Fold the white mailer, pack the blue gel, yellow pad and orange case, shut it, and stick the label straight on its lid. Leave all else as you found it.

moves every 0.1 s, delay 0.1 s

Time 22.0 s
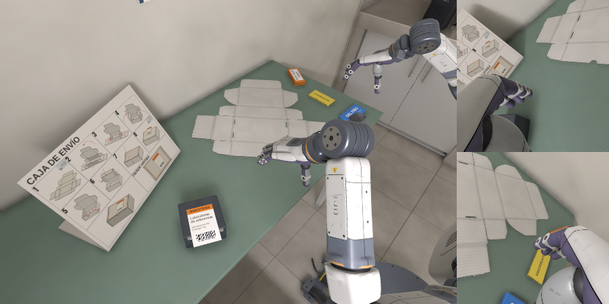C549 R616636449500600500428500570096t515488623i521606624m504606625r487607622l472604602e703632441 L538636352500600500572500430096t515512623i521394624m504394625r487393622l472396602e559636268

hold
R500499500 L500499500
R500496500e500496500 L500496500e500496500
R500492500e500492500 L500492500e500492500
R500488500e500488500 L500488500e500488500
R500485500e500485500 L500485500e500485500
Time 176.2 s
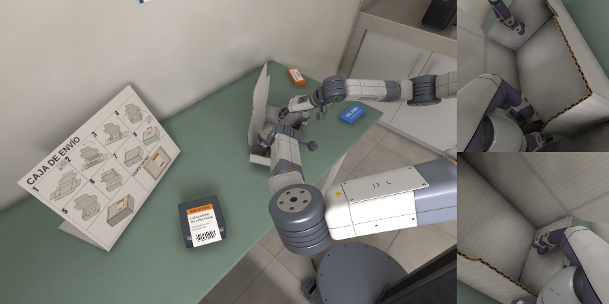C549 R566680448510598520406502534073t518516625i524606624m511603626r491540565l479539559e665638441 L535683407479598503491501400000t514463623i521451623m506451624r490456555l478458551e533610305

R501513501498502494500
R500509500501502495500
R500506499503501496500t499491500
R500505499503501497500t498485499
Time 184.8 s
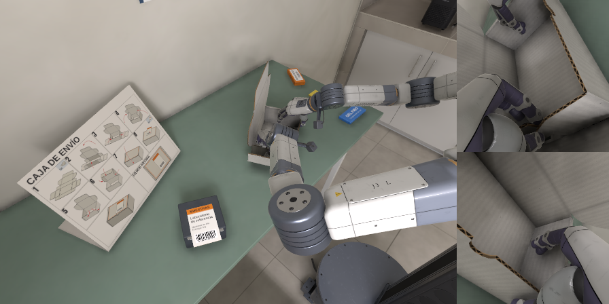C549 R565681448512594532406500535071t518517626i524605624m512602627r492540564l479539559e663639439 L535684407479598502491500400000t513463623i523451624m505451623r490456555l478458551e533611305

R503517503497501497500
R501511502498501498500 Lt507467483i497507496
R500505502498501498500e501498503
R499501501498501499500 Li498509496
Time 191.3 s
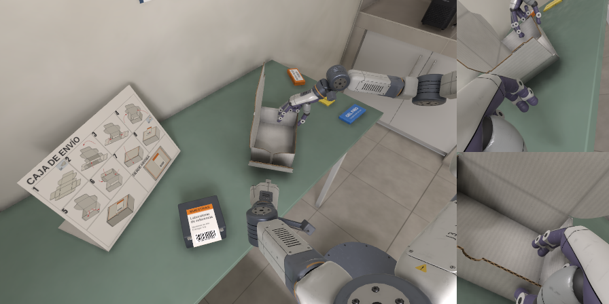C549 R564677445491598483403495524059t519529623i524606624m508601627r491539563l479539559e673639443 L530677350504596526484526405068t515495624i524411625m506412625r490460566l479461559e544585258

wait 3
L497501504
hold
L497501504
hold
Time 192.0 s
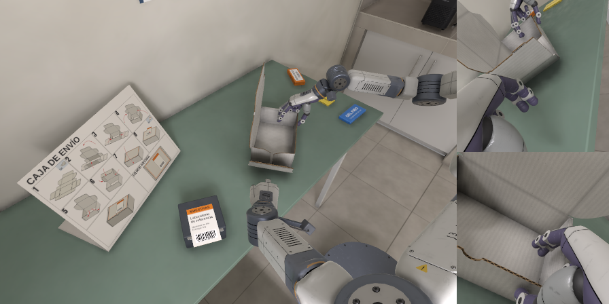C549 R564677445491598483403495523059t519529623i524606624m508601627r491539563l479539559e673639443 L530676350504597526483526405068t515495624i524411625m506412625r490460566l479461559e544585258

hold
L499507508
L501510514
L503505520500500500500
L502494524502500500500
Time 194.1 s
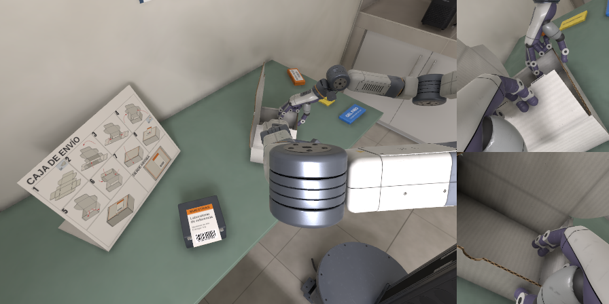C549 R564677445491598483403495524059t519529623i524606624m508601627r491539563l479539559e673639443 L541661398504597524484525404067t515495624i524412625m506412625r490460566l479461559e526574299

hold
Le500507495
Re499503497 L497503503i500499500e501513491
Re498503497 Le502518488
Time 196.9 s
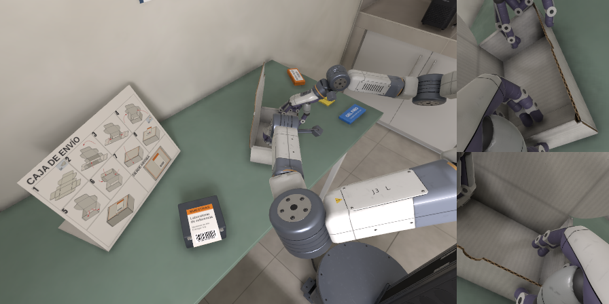C549 R564677444491598483403495524059t519529623i524606624m508601627r491539563l479539559e673639444 L543677404499600493497493400017t514473623i522441622m506439622r490460564l479461557e534613304

L499503505t504477492i500504499m500510497r500500497
L500503504t504483495i500501500m500506499r500500497l500500498
Lt503489498i501497501m500502500r500500497l500500498
Lt503494499i501495501m500500501l500500498
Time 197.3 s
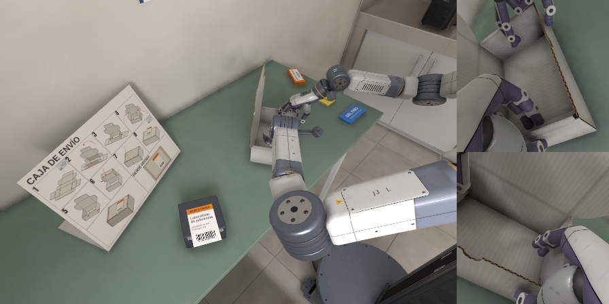C549 R564677444491598483403495524059t519529623i524606624m508601627r491539563l479539559e673639444 L543677403499600493497493400014t514471623i522444622m506440623r490460560l479460554e534613303

L500506504497500499500t502498500i501495502m500499501r500499498l500499498
L501510504493500500500t502500500i500495502m500499501
L501513504486500500500t502501500i500496501m500499500r499498499l500499500
L500512503480500500500t502501501r499499501l500499501
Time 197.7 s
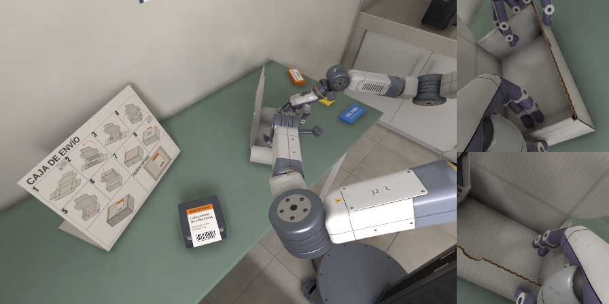C549 R564677445491598483403495524059t519529623i524606624m508601627r491539563l479539559e673639444 L543677404499600492497492400019t513473623i523439624m506438624r491459558l479460552e534613305

L498510501476500500500i501498500m500501500r500500502l500500502
L498508498476500500500t501500500m500501500r500501503l500501503
L497505497478500501500t500501500i500499501m500501500r500501503l501501503
L497504496480500501500i500499501r500501503l501501503
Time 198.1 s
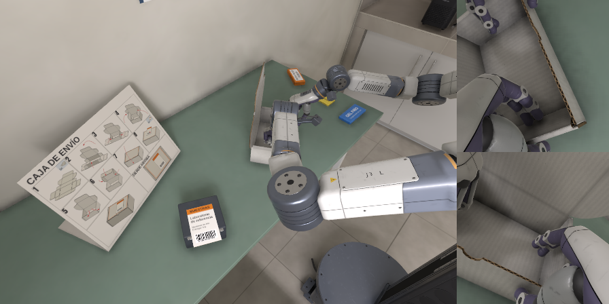C549 R564677445491598483403495523059t519529623i524606624m508601627r491539563l479539559e673639443 L544680403498593464497464407025t515475624i524435625m506434625r490459559l478460554e534612318

L497503496482500500500t500499500i500498500m500501500r500501505l500501504
L497503495482500500500i500498500l500501504
L496502495485500500500r500500502l500500502
L496503496490500500500m500507499r500500501
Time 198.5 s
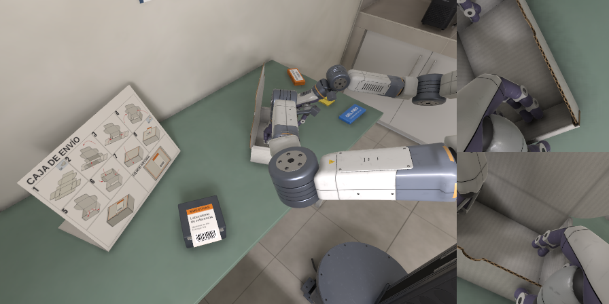C549 R564677445491598483403495523059t519529623i524606624m508601627r491539563l479539559e673639443 L544679402498583444498444417029t515475624i524433625m506428626r490460565l478461559e535611329

Lm500509498
Li500501500m499511497
R497502502500500500500 L497502502500500500500m499513497
Li500502499m499514496
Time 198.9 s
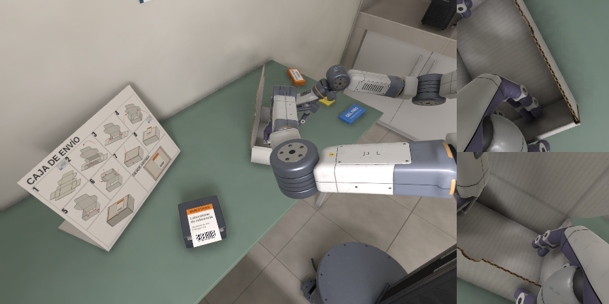C549 R564677445491598483403495523060t519529623i524606624m508601627r491539563l479539559e673639444 L544678401497579438498438422030t515474624i524432626m507425627r490460566l479461559e536610333

Lm499513496
Lt500497500i500500501m499509497
R501502499 Lt500496500i500499501
R501505499498500499500 L500501498498500500500t500495500
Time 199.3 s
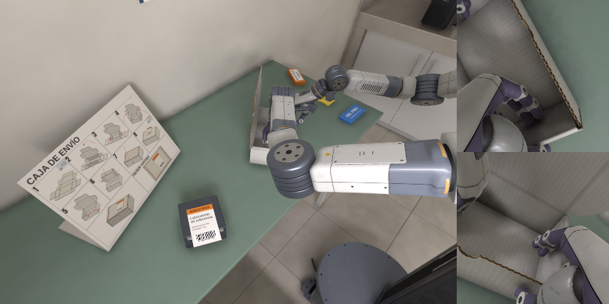C549 R563677445490598484403494523058t519530623i524606624m508601627r491540565l479539559e673639444 L543678402497579438498438421029t515477625i524433625m506433625r490460566l479461559e536610333

R503514498495500497500 L498502496493499499500t500494499
R506522498494500495500 L498502494490499500500t501493499m500506498
R499501501500500500500 L499501501501500500500t500493499
R499501501 Lm500508498
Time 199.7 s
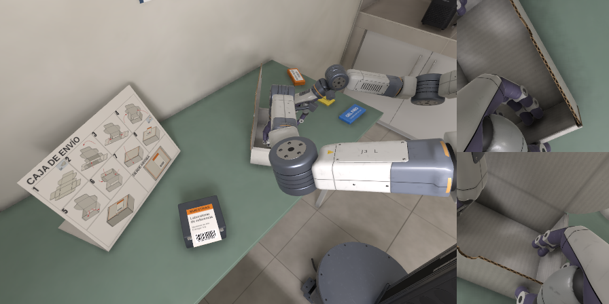C549 R563677445491598481403495523058t519531623i524606624m508601627r491540565l479539559e673639443 L544678401498575434498434425027t515475625i524433626m506432625r490460566l479461559e536610335

hold
Lt500494499
L501500500
Lt500493499m500505499
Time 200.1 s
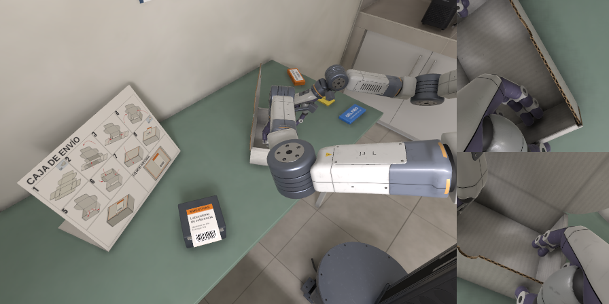C549 R563677445490598483403494523058t519531623i524606624m508601627r491540565l479539559e673639443 L543678401497578438497438422027t515475625i524433626m506434625r490460566l479461559e536610333

R499505499
R498510499 Lm500504499
R498515499 Lt501493499
R500521499 Lt501493498m499504498
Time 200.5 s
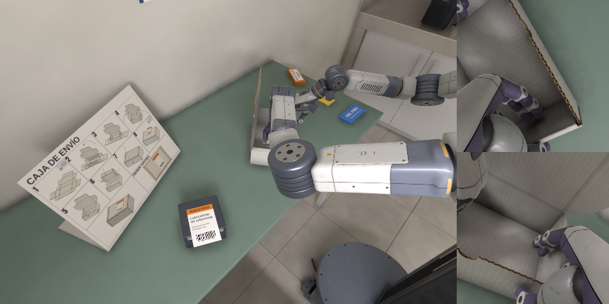C549 R562677445490598483403494523058t519531623i524606624m508601627r491540564l479539559e673639443 L544678401497578438497438422026t515475625i524433626m507434625r490460566l479461559e536610333

R500524499 L497503500495497500500
R501526499 L493505499490494499500
R501526499 L492504498488495499500m500505499
L492503497489497500500
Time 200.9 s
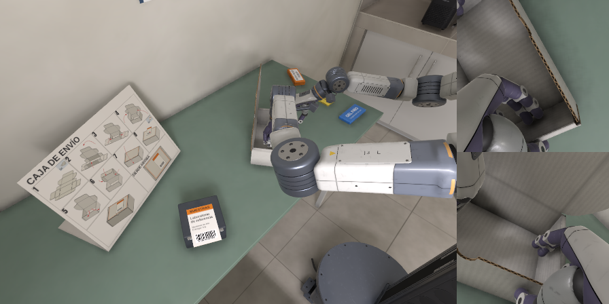C549 R562678445487598486403490524060t519529623i524606624m508601627r491539563l479539559e673640442 L544678400499575434500434425024t515472624i524433626m506432625r490460566l479461559e536610335

L493503496
Lt500496500
L493504496497499500500t500497500
Lm499509498
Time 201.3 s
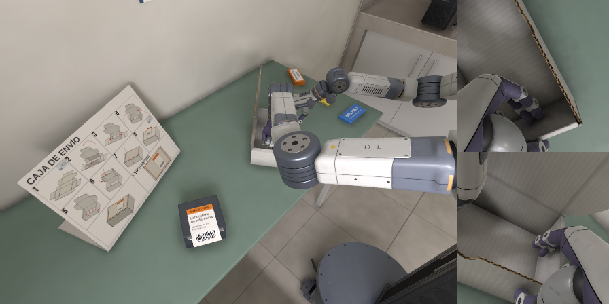C549 R562678446486598487403489523060t519528623i524606624m508601627r491539563l479539559e673640442 L544678400501570429501429430025t515472624i524433626m507430625r490460566l479461559e537610338

Lm499510498
L494505496501499500500t500500499i500498500m498508498
L495503495511499500500t500501500m498509498
L495502494522498500500t500501500
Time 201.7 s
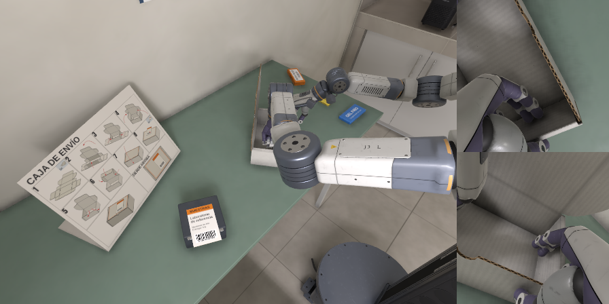C549 R562678445486598487403489523060t519528623i524606624m508601627r491539563l479539559e673640442 L544678400501570429501429430026t515472624i524432626m507430625r490460566l479461559e537610338

L495501492529498500500t500502500
L495501491532499500500t500503500
L495502492534499500500
L495503493535499500500m500508497
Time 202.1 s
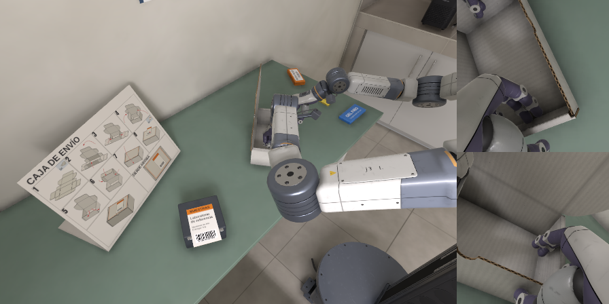C549 R562678445486598487403489523060t519528623i524606624m508601627r491539563l479539559e673640442 L544678399501591458502458409028t515474624i524431626m505431626r490460566l479461559e533612317

L496506493533499500500
L496510494528500500500r500500501
L497515495518500500500m500505497
L497519497
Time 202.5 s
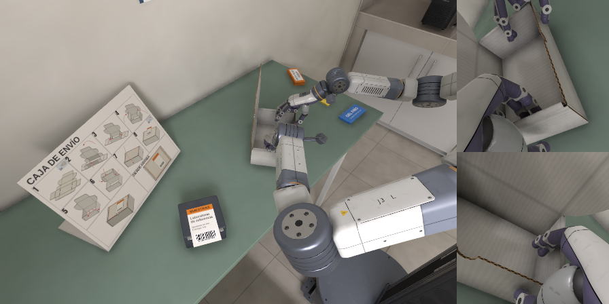C549 R562678445486598487403489523060t519528623i524606624m508601627r491539563l479539559e673640442 L544678398499600500503500400029t515475624i524431626m506433625r490459566l479461559e535614295

Lm500504498
L497518496
L497517495498499497500m501503499
hold
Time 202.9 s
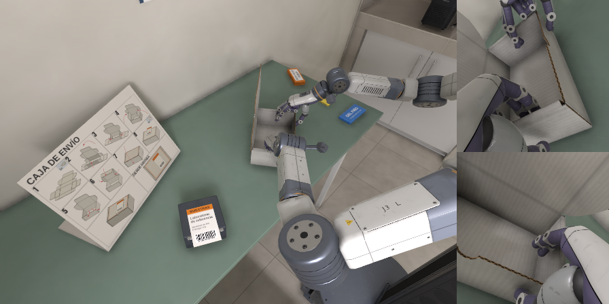C549 R562678445486598487403489523060t519528623i524606624m508601627r491539563l479539559e673640442 L544679399497600509502509400028t515475624i524431626m506433624r490459564l479461559e536614292

Lm500502500
Lr500502503
L497515496494499498500m499502500e498498503
L497511495489499498500m500502500
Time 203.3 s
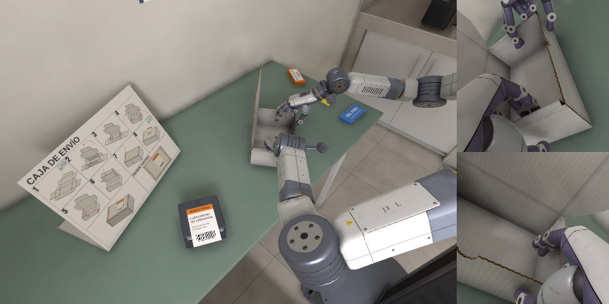C549 R562678445486598487403489523060t519528623i524606624m508601627r491539563l479539559e673640442 L544679399497600509502509400029t515475624i524431626m507432625r490459565l479461559e537615291

L496508495484499499500
L496507495481499500500m500502499r500502502
L496507495483499501500
L496507495488500500500r500501500
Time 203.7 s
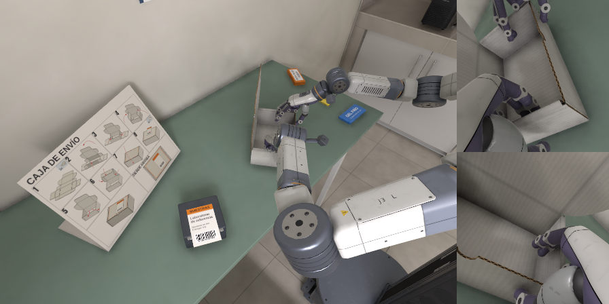C549 R562678445486598487403489523060t519528623i524606624m508601627r491539563l479539559e673640442 L544678398496600494503494400030t515475624i524431626m507430626r490460567l479461559e534613297

L496507496m499505499r500501500
Lr500501499
Li500501499
Lm500507498
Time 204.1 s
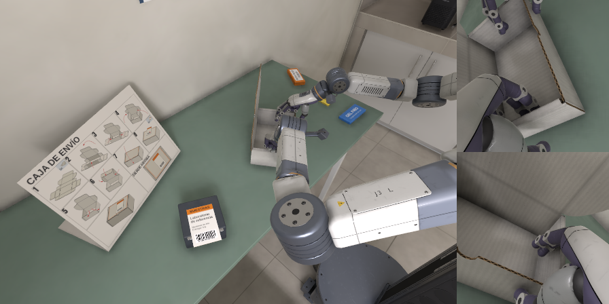C549 R562678445486598487403489523060t519528623i524606624m508601627r491539563l479539559e673640442 L544678397495599484502484401031t515476624i524430625m506428626r490461567l479461559e534612301

Lr500500499
L496508497498499499500m500508498
L496511497i500502500r500500499
L496515497r500500499
L496518497498499499500m499508498
L496521496i500499500
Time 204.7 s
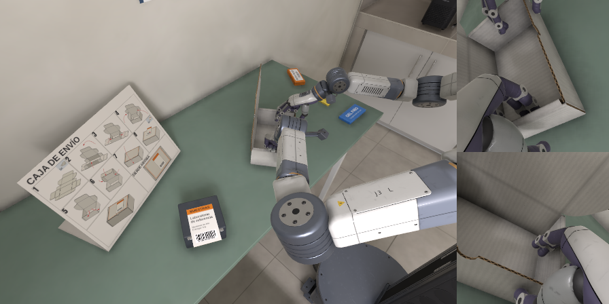C549 R562678445486598487403489523060t519528623i524606624m508601627r491539563l479539559e673640442 L543678397494599485502485401029t515476624i524432625m506431625r490460565l479461559e534612301

L496524495497499498500
L497525494m500504499
L497525493m500503499
Lm500501500
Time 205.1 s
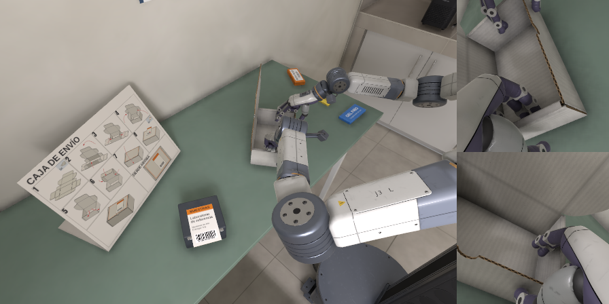C549 R562678445486598487403489523060t519529623i524606624m508601627r491539563l479539559e673640442 L543680398493599485503485401028t515476624i524430625m506434624r490460562l478461559e534613302

hold
L497522492m500499500
Lm500499500r501500505
Lm500499500r501500506
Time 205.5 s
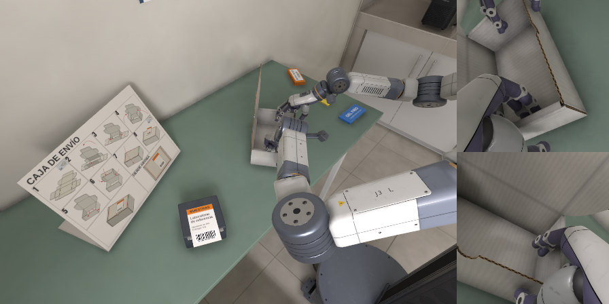C549 R562678445486598487403489523060t519529623i524606624m508601627r491539563l479539559e673640442 L543680398492599485503485401028t515476624i524430625m506434624r490460561l478461559e534614302

Lm500498500r500500506
Lm500498501r499500507
Lm500498501r499500507
L497519494r500499508
L497514497498499497500r500499508
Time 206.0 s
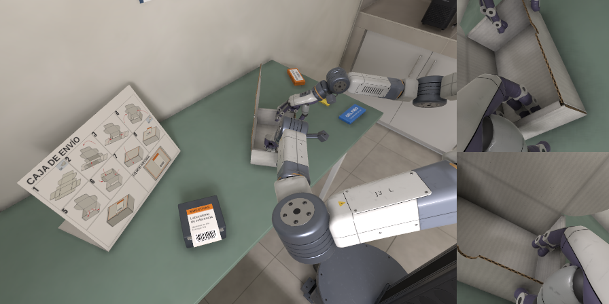C549 R562678445486598487403489523059t519529623i524606624m508601627r491539563l479539559e673640442 L543680398492599485503485401029t515476624i524430625m506431625r490460562l478461559e534614302

L497508501499500498500r500499509
L497502505499500499500r499499509
L497492508499500499500
L497479509
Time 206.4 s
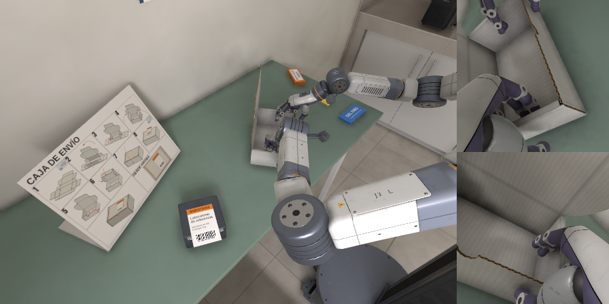C549 R562678445486598487403489523060t519529623i524606624m508601627r491539563l479539559e673640442 L543679398491599486503486401030t515476624i524430625m506431625r490460569l479461559e534614302

L497469508500500499500r500500501
L497466505r500500497
L497473503r500501496
L497485503
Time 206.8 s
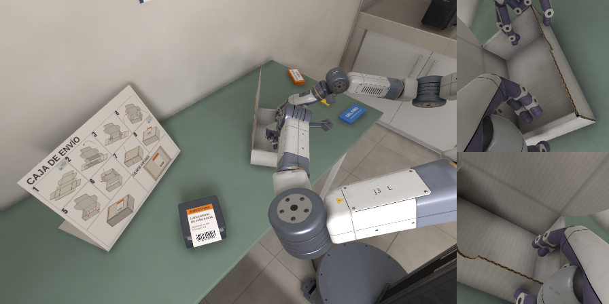C549 R562678445486598487403489523060t519528623i524606624m508601627r491539563l479539559e673640442 L543669400492599486503486401030t515476624i524430625m506431625r490459572l479461559e533610303

Lr500500498
Lr500500498
Lr500500498
Lr500500498
hold
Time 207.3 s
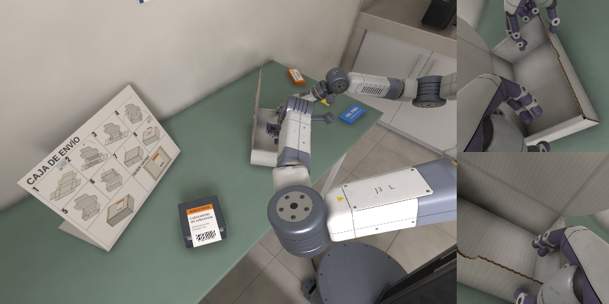C549 R562678445486598487403489523060t519528623i524606624m508601627r491539563l479539559e673640442 L544664400492599485503486401030t515476624i524430625m506431625r490460567l479461559e532608303

L497505503
hold
L496505502
hold
hold
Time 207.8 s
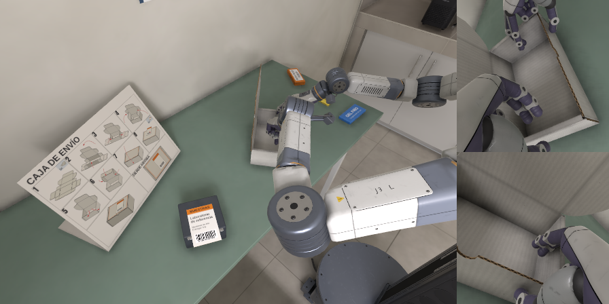C549 R562678445486598487403489523060t519528623i524606624m508601627r491539563l479539559e673640442 L543665400492599485503486401030t515476624i524430625m506431625r490460567l479461559e532609303

L497503503
L497503505500500499500
Rt500501500r500500501 L496503517504500498500
Rt500499500i500501500m500501500r500500501 L494503531509500496500e501504512
Rt500497500i500503499r500501500 L493504540511500495500
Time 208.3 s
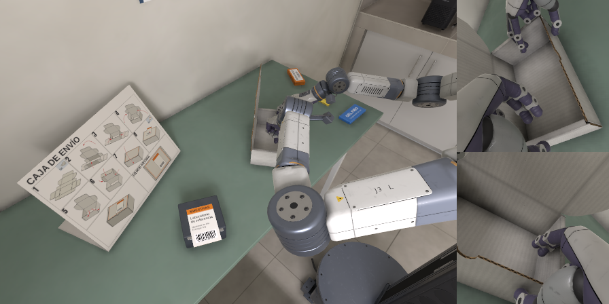C549 R562678445486598487403489523060t519528623i524606624m508601627r491539563l479539559e673640442 L543665403493599489503489401030t515476624i524430625m506431625r490460567l479461559e532609303

Rt500495500i500504498r500501500 L492505542512499495500
Rt498470502i500501500m499502500r500501502 L494513534510499496500
Rt498468501i501500500m499503499r499501504 L495523524507500497500
Rt497472498i500499500m498503499r499501505 L496534514
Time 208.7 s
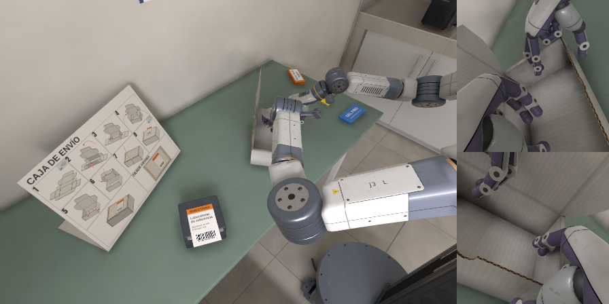C549 R561678446486598487403489523081t518509626i524608624m508603627r491539562l479539559e673640442 L542667417499600503503503400030t515476624i524430625m506431625r490460567l479461559e533613310

Rt498486497m499502499r499502505 L496541507
Rt498493498r499502506 L497545503
L497545502
Rm500501500r500502505 L497541502
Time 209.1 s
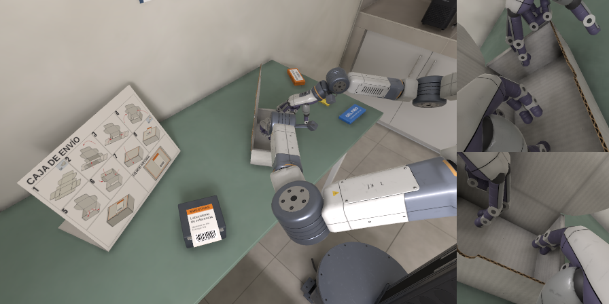C549 R562678446486598487403489524096t516489623i524606624m507606626r490539564l479539559e673640442 L542682419500600505503505400030t515476624i524430625m506431625r490460567l479461559e536619312

R501524498495499495500 L496535502
R500518499496499496500r500503505 L497528502
R499511499498499497500r500503505 L497530500
R497503501498499499500 Lt500497501
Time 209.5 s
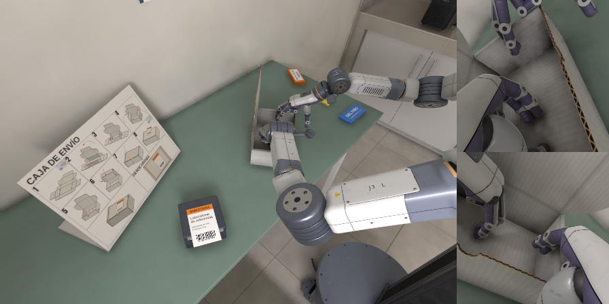C549 R563678445486598488403489524096t515488623i524606624m507606626r490541566l479539559e673640442 L542688420499600506503506400032t515478623i524430625m506431625r490460567l479461559e539622314

R494496501500500499500 L497530499
R489494503505500496500 Lt499495501
R484495503512500491500 Lt498493501
R482501504516500487500r500499498
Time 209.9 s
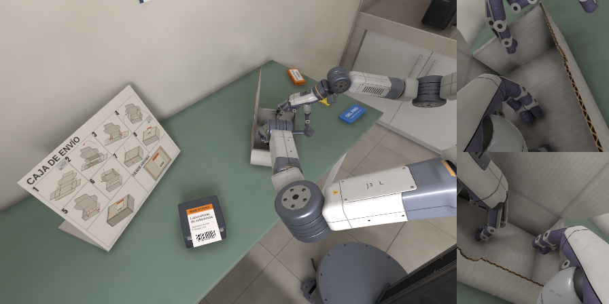C549 R562676445487599491403490523096t515488623i524606624m507606626r490542570l479539560e673640442 L541688420500600504503504400034t517480624i524430625m506431625r490460567l479461559e539622315

R481504503517500485500 L498530497t498492501
R481508504517500485500 Lt497492501
R481509505517500486500r500499498 Lt497491501
R487510508512500490500
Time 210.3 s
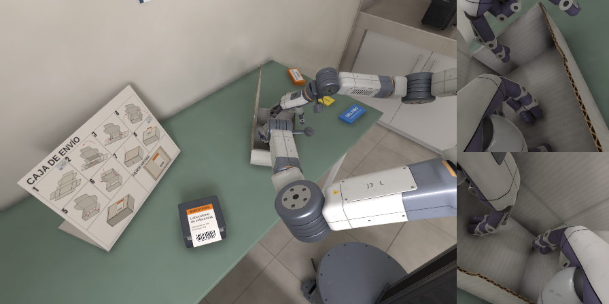C549 R557676446507598516403503522096t515488623i524606624m507606626r490541568l479539559e660636441 L541688420500600503503503400033t516479625i524430625m506431625r490460567l479461559e539622315

R493508511 Lt497490500
R497506513 Lt496490499
R498505513 Lt496490499
R497505511 Lt496489499
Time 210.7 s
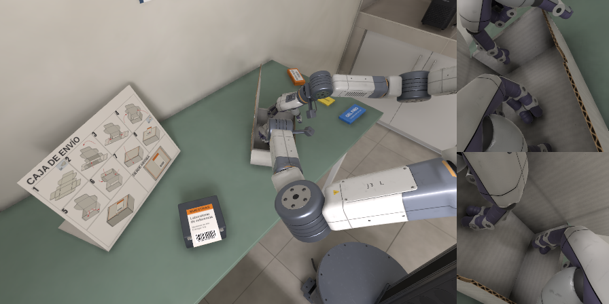C549 R555677448512596524403507523096t515488623i524606624m508606626r490540567l479539559e654633440 L541688420500600503503503400032t516478625i524430625m506431625r490460567l479461559e539622315

Rm497500499
Lt496489498
Rm496501500 L498532498502500500500
Rm495501500 Lt496489498
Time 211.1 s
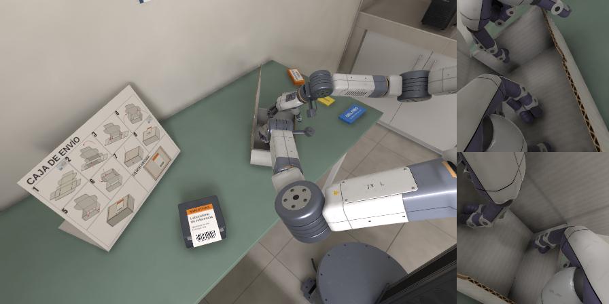C549 R555678449512596524403507522096t515488623i524606624m510606625r490540567l479539559e654633440 L541688420500600503503503400031t516477625i524430625m506431625r490460567l479461559e539622315

Lt496489498
Rm494501500 L497531499
Rm494501500
Rm493501500
Rm493501501 Lt496489499
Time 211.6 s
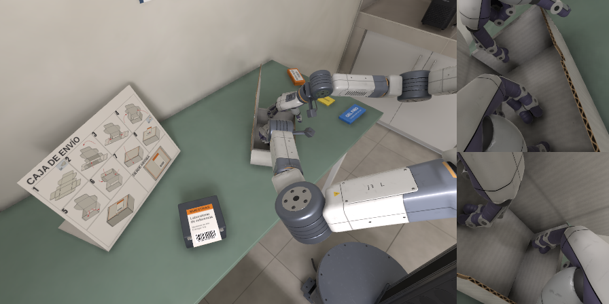C549 R555678449512596524403507521096t515488623i524606624m509606625r490540567l479539559e654633440 L541688419500600503503503400030t515476624i524430625m506431625r490460567l479461559e539622315

Rm493501501
hold
Lt497496500
Rm498499500 Lt498499501
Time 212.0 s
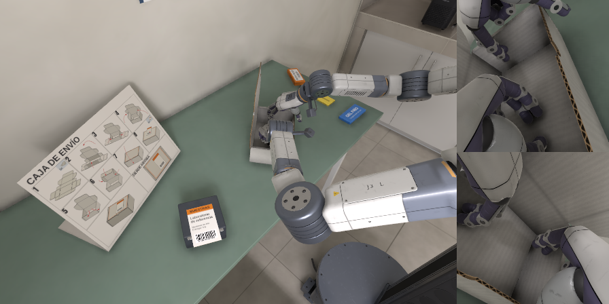C549 R556678450512596524403507522096t515488623i524606624m503608626r490540567l479539559e654633440 L541688420500600504503504400022t514468623i524430625m506431625r490460567l479461559e539622315

Lt498502502
Lt498504502
Rm502499499 Lt498508503
Rm504499499 Lt499513504
